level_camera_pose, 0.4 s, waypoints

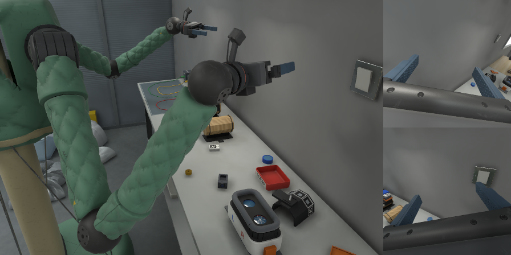R 178 196 700, 70 7 71, 70 -24 -67, 110. L 85 228 1519, 88 7 -47, -48 3 -88, 110. Base. Camera 674, -1 45 89, 100 2 0
R545549425570507571570476433110 L521557630588507453452503412110 B500500500

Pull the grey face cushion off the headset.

R544549426 B488490463
